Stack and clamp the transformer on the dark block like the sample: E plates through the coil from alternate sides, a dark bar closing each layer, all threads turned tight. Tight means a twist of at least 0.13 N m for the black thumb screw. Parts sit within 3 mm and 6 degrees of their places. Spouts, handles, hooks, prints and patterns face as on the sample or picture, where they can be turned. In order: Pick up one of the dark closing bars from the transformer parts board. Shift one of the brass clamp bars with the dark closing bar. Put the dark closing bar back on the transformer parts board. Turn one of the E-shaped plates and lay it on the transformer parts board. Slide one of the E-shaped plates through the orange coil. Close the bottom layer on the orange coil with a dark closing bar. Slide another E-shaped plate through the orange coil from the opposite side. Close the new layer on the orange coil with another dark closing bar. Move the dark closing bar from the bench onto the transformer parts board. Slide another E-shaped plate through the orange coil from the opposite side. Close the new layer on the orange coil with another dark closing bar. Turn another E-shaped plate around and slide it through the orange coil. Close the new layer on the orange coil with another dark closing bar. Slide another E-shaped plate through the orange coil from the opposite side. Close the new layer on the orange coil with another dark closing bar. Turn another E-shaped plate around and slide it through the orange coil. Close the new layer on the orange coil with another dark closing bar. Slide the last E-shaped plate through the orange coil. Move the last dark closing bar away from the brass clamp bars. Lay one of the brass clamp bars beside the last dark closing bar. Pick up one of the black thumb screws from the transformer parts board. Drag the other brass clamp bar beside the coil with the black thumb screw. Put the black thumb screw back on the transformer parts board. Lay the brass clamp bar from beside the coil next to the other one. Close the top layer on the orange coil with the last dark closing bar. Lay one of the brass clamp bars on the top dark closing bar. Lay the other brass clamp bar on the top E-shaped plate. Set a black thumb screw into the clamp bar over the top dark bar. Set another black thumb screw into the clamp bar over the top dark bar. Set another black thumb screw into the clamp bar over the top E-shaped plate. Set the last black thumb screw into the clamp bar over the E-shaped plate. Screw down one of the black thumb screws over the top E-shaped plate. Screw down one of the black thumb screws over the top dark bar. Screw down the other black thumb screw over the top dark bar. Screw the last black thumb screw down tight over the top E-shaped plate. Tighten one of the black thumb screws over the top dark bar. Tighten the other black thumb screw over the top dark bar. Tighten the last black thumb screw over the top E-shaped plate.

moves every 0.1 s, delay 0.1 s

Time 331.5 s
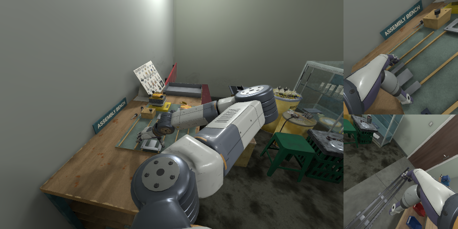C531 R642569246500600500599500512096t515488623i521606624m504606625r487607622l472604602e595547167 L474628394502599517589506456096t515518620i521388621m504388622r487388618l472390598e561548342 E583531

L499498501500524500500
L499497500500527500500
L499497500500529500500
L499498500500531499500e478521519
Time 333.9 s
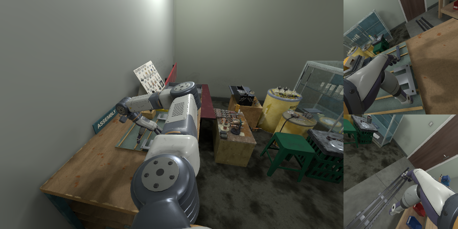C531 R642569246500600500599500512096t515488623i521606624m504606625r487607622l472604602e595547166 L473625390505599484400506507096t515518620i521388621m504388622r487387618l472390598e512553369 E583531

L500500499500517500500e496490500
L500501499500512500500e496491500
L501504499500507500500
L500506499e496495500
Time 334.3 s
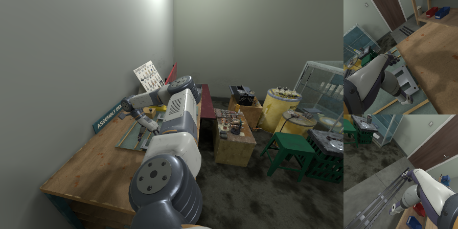C531 R642569246500600500599500512096t515488623i521606624m504606625r487607622l472604602e595547166 L472625389500599483406506533096t515518620i521388621m504388622r487387618l472390598e511548369 E583531

L500505500e495495500
L500503500e496496500
hold
hold
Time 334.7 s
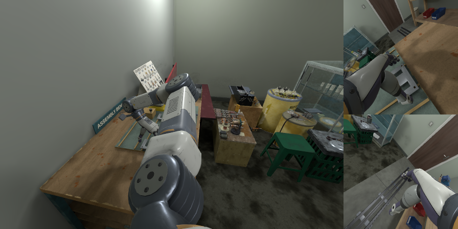C531 R642569246500600500599500512096t515488623i521606624m504606625r487607622l472604602e595547166 L473627389500599483407506535096t515518620i521388621m504388622r487387618l472390598e509546369 E583531

hold
L500503500
L500507500
L500509500499500501500
L501509500
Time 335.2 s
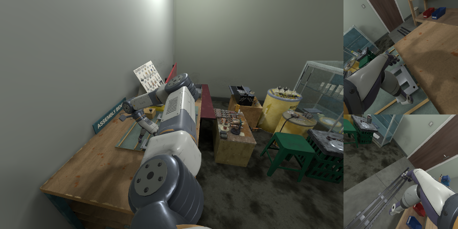C531 R642569246500600500599500512096t515488623i521606624m504606625r487607622l472604602e595547166 L473628389500599483407506535096t515518620i521388621m504388622r487387618l472390598e508547369 E583531

L504506499500500500500
L507503499
hold
L502500499
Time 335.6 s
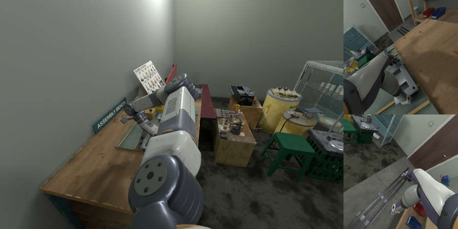C531 R642569246500600500599500512096t515488623i521606624m504606625r487607622l472604602e595547166 L474631389499598483407506535096t515518619i521388621m504388622r487387618l472390598e509547369 E583531

hold
hold
Lm500504502r500505502
Lm500507501r499507502
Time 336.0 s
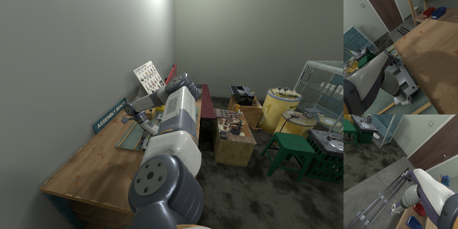C531 R642569246500600500599500512096t515488623i521606624m504606625r487607622l472604602e595547166 L474631388499598483407506535096t515518619i521388621m504388622r487388618l472390598e509547369 E583531

Lm500507501r499507502
Lm500507501r499507502
Lm500507501r500507502
Lm500507500r500507501
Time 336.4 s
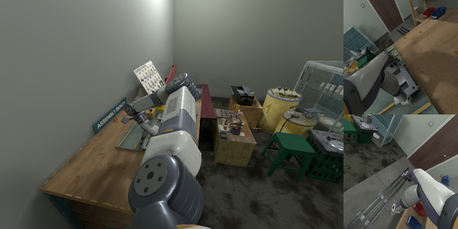C531 R642569246500600500599500512096t515488623i521606624m504606625r487607622l472604602e595547166 L474631388499598483407506535096t515518619i521388621m504396623r486397621l472390598e509547369 E583531

Lm500507500r501507501
Lm499507500r501507501
Lm499507500r501507501
Lm499507500r500507501
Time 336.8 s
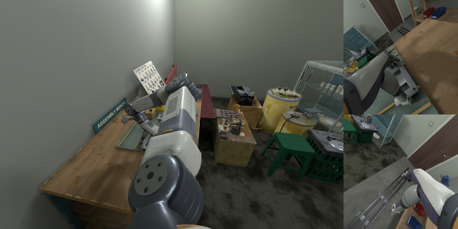C531 R642569246500600500599500512096t515488623i521606624m504606625r487607622l472604602e595547166 L474631388499598483407506535096t516520619i521388621m504401623r487404622l472390598e509547369 E583531

Lr500507501
Lr500507500
L500499501
L501493502500497500500
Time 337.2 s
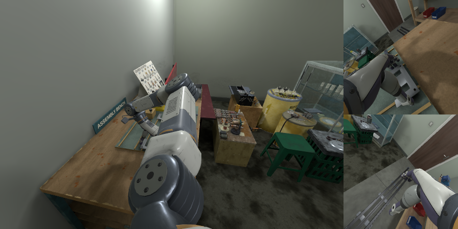C531 R642569246500600500599500512096t515488623i521606624m504606625r487607622l472604602e595547166 L474631388499598483407506535096t517522618i521388621m503403623r487407623l472390598e509547369 E583531

L502487504499494500500
L505482507499488500500e502490498
L507479511499483500500e500487498
L508477514498477500500e501488498
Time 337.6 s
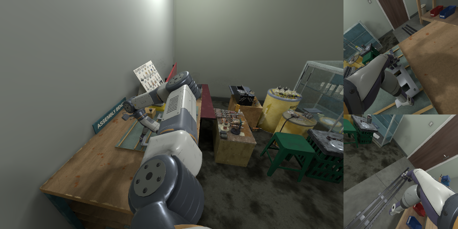C531 R642569246500600500599500512096t515488623i521606624m504606625r487607622l472604602e595547166 L476625391501598482403506523096t517522618i521388621m503403623r487407622l472390598e509545368 E583531

L510475517497473500500e502485497
L512472521497469500500e503481496
L513470522497467499500e506481495
L513470522498466499500
